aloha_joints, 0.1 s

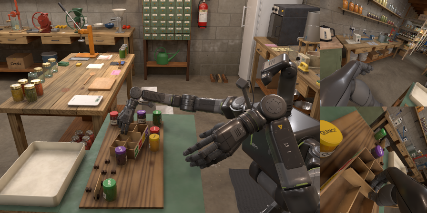R joints 61 62 -33 54 95 -80 -82, 540 -553 88, 24 -14 -96, 53 85 1, 0, tips 15 41 125, 24 54 125, 6 54 126, -10 42 56, -22 42 51. L joints 96 41 -37 119 54 -109 113, 483 171 446, 57 -57 -59, -73 -68 -5, 96, tips 15 12 123, 21 -106 124, 4 -106 125, -13 -107 122, -28 -104 102. Torso joints 261. Base. Camera 789 739 871, -30 -85 -43, -94 33 0
[1.675, 0.708, -0.643, 2.072, 0.944, -1.898, 1.968, 1.00, 0.015, 0.012, 0.123, 0.021, -0.106, 0.124, 0.004, -0.106, 0.125, -0.013, -0.107, 0.122, -0.028, -0.104, 0.102, 1.063, 1.090, -0.572, 0.947, 1.661, -1.388, -1.427, 0.00, 0.015, 0.041, 0.125, 0.024, 0.054, 0.125, 0.006, 0.054, 0.126, -0.010, 0.042, 0.056, -0.022, 0.042, 0.051, 0.261, 0.000, 0.000, 0.000]

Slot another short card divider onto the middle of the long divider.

[1.675, 0.708, -0.642, 2.072, 0.944, -1.898, 1.968, 1.00, 0.015, 0.012, 0.123, 0.021, -0.106, 0.124, 0.004, -0.106, 0.125, -0.013, -0.107, 0.122, -0.028, -0.104, 0.102, 1.047, 1.086, -0.569, 0.942, 1.664, -1.375, -1.438, 0.00, 0.017, 0.056, 0.119, 0.023, 0.048, 0.122, 0.005, 0.046, 0.122, -0.010, 0.042, 0.056, -0.021, 0.041, 0.052, 0.261, 0.000, 0.000, 0.000]
